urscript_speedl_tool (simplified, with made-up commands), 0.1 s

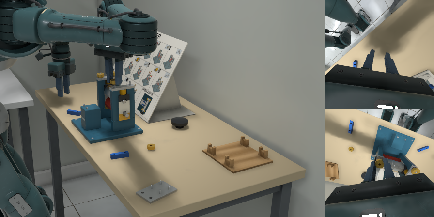R -144 392 1287, 0 100 -1, -85 0 52, 22. L -365 527 1561, 0 100 0, 38 1 93, 30. Base. Camera 576, 0 35 94, 100 -1 0

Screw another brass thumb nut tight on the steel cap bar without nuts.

right: speedl(in_tool([0.000, -0.001, 0.021, 0.00, 0.00, 0.00]), a=5)
right: rq_move(227)
left: speedl(in_tool([0.000, 0.000, 0.000, 0.00, 0.00, 0.00]), a=5)
left: rq_move(186)
set_base([0.000, 0.000, 0.00])
